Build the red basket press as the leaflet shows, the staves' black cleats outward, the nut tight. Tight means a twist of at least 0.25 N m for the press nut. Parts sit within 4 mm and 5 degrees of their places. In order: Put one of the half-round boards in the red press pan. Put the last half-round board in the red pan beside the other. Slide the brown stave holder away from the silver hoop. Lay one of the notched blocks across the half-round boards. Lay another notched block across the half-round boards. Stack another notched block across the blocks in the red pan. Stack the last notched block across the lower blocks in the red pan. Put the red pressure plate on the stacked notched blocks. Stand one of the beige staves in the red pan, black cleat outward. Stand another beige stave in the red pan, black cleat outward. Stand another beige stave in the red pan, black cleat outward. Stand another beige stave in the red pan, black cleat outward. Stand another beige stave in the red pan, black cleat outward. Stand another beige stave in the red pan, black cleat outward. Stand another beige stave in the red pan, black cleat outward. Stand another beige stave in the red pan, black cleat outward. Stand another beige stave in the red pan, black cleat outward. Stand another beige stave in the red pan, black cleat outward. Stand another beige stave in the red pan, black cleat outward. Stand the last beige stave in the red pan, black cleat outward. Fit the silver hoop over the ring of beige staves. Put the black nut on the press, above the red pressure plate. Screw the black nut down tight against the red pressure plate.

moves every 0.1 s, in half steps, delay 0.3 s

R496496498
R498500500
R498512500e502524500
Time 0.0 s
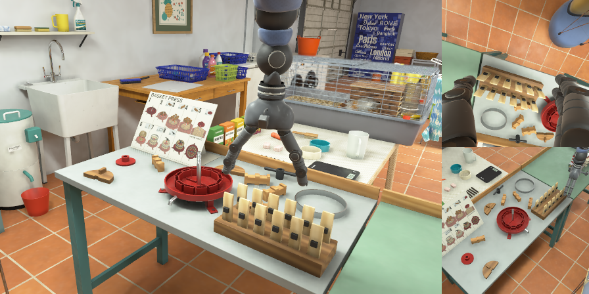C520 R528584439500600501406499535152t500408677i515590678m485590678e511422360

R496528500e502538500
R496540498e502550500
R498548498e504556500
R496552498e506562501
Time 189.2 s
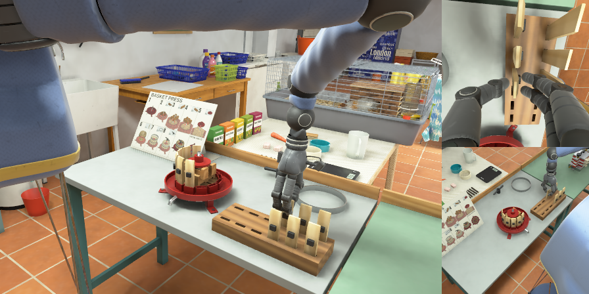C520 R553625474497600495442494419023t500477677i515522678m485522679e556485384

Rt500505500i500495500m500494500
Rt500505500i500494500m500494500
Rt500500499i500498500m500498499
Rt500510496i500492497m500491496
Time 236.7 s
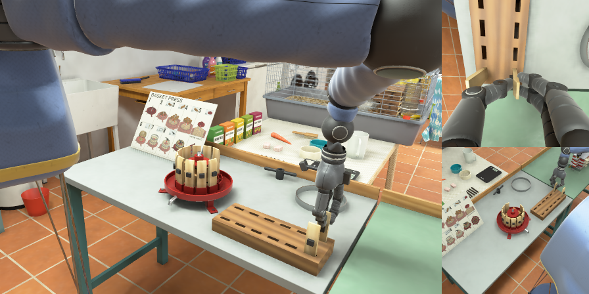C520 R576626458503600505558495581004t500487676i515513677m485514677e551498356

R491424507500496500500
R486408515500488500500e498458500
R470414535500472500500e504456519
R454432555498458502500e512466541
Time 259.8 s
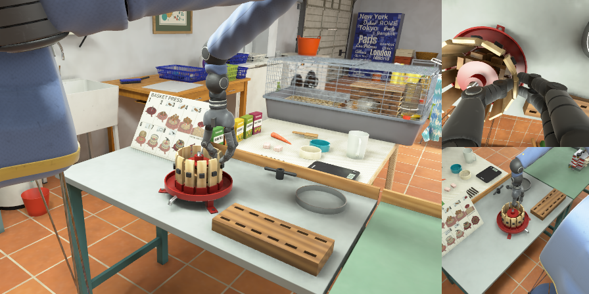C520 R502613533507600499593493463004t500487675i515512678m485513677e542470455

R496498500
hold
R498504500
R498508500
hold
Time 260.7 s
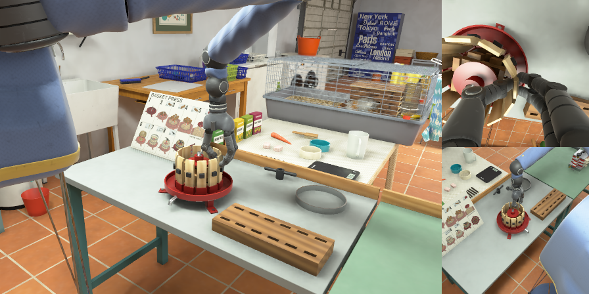C520 R502616533507600498593493463004t500487675i515512678m485513677e542472456

R500492500t500507497i500494498m500495498
R500488500t500499500i500501500m500501500
R498480500t500498500i500502500m500502500
R498460500t500497500i500503500m500503500
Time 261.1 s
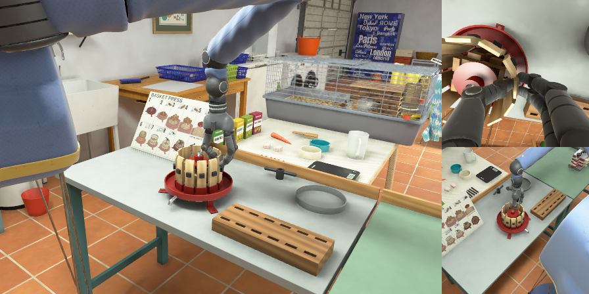C520 R502616533507600498593493463004t500486676i515512678m485513677e542472456

R504438500t500496500i500504500m500504500
R520428500t500493500i500507500m500506500
R540438498t500495500e501456468
R568470501500500502500
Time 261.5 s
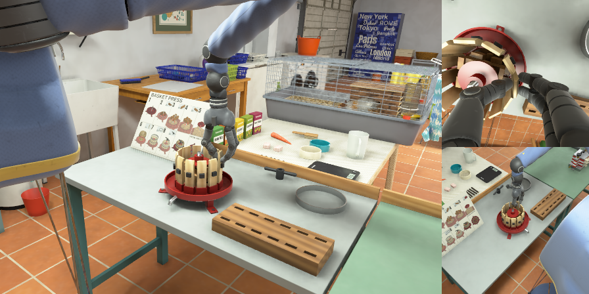C520 R503610533507600499593493463010t500483676i515515678m485516678e542469454

R591504500
R607530499500500502500
R611540500500498502500
R609544500502498502500t500499501
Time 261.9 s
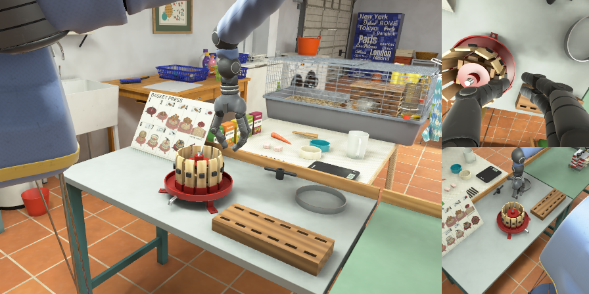C520 R514601533506600499593494463021t500478676i515521678m485521678e543461448

R609544500
R611544498502500500500
R609546500e508540501
R611546500502500500500e505542507
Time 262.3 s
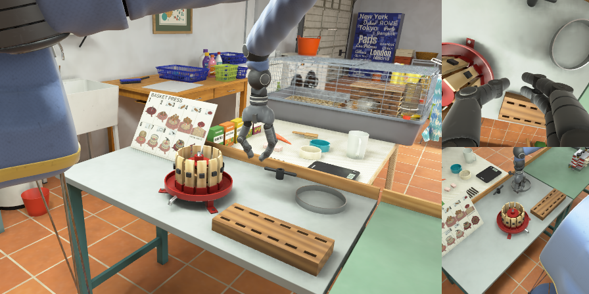C520 R538610534504600499593496464022t500477676i515522678m485521678e547467442

R608544502502498500500e502544514
R609544500502498500500e500546520
R609544500502500500500e497550528
R605544499502500500500e494558534
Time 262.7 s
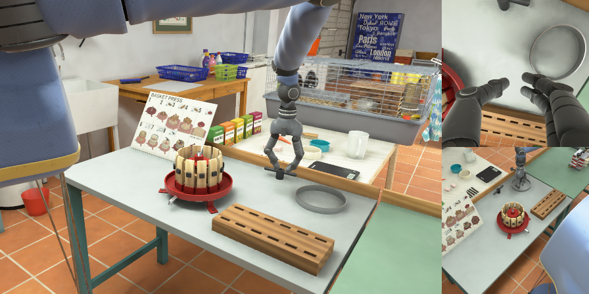C520 R562620534502600499593498464023t500477677i515522678m485521678e549475441

R599544501e492566535
R576542500e490560535
R552538500500500498500
R526522503
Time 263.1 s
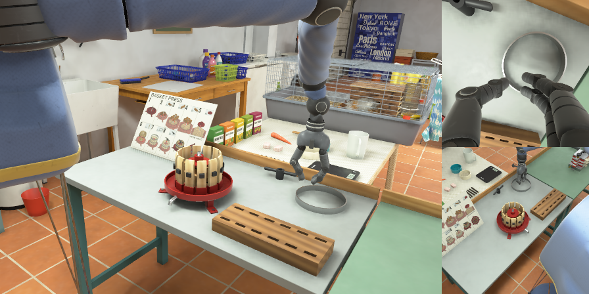C520 R585630534500600500594500465023t500477677i515522678m485521678e548484446

R508514501
R500502500502500498500
hold
hold
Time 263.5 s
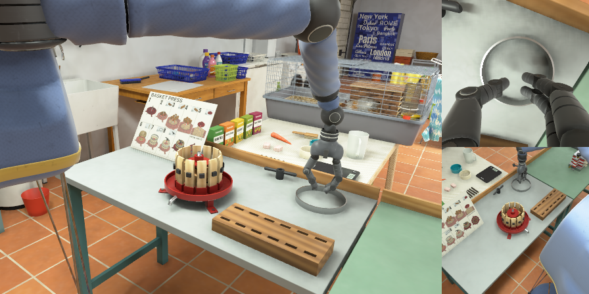C520 R596638534500600500594500465023t500477677i515522678m485521678e547493451

hold
hold
Rt500495501i500505501m500505502
Rt500471505i500529504m500529505
Rt500437499i500561500m500562500
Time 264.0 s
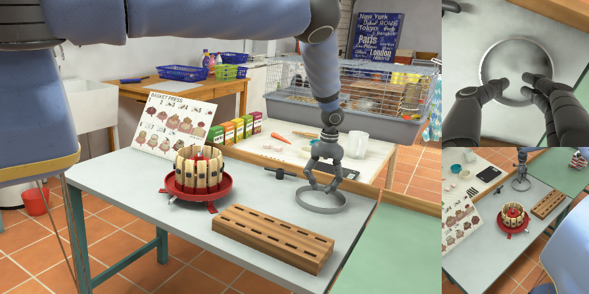C520 R596638534500600501594500465023t500477677i515522678m485521678e547494451

Rt500423487i500583486m500583486
Rt500434478i500563483m500563483
Rt500459479i500544479m500544479
Rt500480487
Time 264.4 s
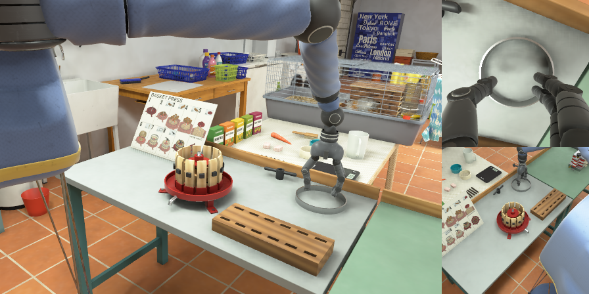C520 R596638534500600501594500465101t500437681i515560683m485560683e547494451

Rt500494495
hold
Rt500499498
Rt500498498
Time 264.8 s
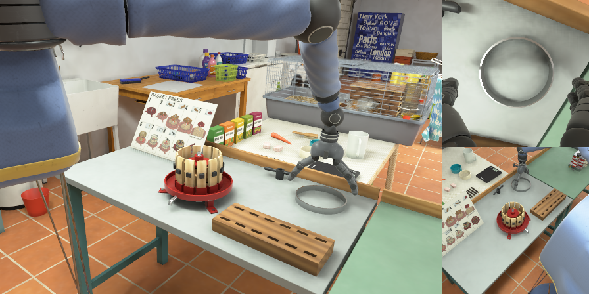C520 R596638534500600501594500465152t500383659i515616662m485616662e547494451

R498504500t500504504i500494503m500494503
R500514500t500504504
R500524500t500505504i500494503m500494503
R500526500
R500528500t500509505i500493504m500493504
